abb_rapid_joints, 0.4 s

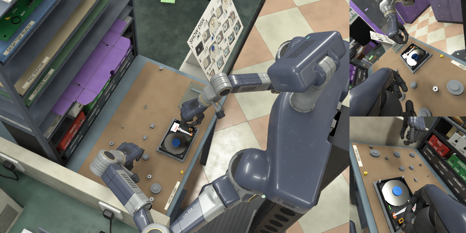R joints 78 26 -111 121 26 -74 10, 347 -54 953, -10 7 -99, 80 60 -4, 0, tips 18 40 106, 20 51 108, 6 43 69, -10 41 61, -21 40 55. L joints 53 72 -92 76 109 -77 -82, 468 199 984, -1 0 -100, 17 98 0, 10, tips 17 -29 106, 18 -65 107, 6 -43 74, -10 -40 66, -21 -39 60. Torso joints 692. Base. Camera 129 654 2359, 18 -45 -88, -91 -42 3
T_ROB_R: MoveAbsJ [78.0,25.7,-111.1,121.0,26.4,-73.8,9.7], vmax, fine, tool0;
T_ROB_R: g_MoveTo 0.0;
T_ROB_R: Set_thumb [17.6,39.6,106.1];
T_ROB_R: Set_index [19.6,51.3,107.9];
T_ROB_R: Set_middle [6.3,43.4,68.5];
T_ROB_R: Set_ring [-9.8,41.4,60.9];
T_ROB_R: Set_little [-21.3,40.1,55.2];
T_ROB_L: MoveAbsJ [52.7,71.6,-91.9,75.9,109.4,-76.6,-82.0], vmax, fine, tool0;
T_ROB_L: g_MoveTo 9.6;
T_ROB_L: Set_thumb [17.4,-29.3,106.2];
T_ROB_L: Set_index [17.6,-64.5,107.4];
T_ROB_L: Set_middle [6.5,-43.2,74.2];
T_ROB_L: Set_ring [-9.7,-40.4,66.0];
T_ROB_L: Set_little [-21.4,-38.9,59.6];
Set_torso [692.0];
Set_base [0.0,0.0,0.0];

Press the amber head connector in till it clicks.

T_ROB_R: MoveAbsJ [81.1,22.7,-123.0,124.8,1.4,-78.7,30.3], vmax, fine, tool0;
T_ROB_R: Set_thumb [18.0,41.8,105.0];
T_ROB_R: Set_index [19.8,49.8,106.9];
T_ROB_R: Set_middle [6.3,43.4,68.4];
T_ROB_R: Set_ring [-9.9,41.6,60.7];
T_ROB_R: Set_little [-21.0,40.1,55.1];
T_ROB_L: MoveAbsJ [52.6,71.6,-91.9,75.9,109.4,-76.6,-82.0], vmax, fine, tool0;
T_ROB_L: Set_thumb [17.4,-29.2,106.1];
T_ROB_L: Set_index [17.5,-64.4,107.3];
T_ROB_L: Set_middle [6.4,-43.3,74.4];
T_ROB_L: Set_ring [-9.8,-40.4,66.2];
T_ROB_L: Set_little [-20.9,-39.0,58.9];
Set_base [0.0,0.2,0.0];
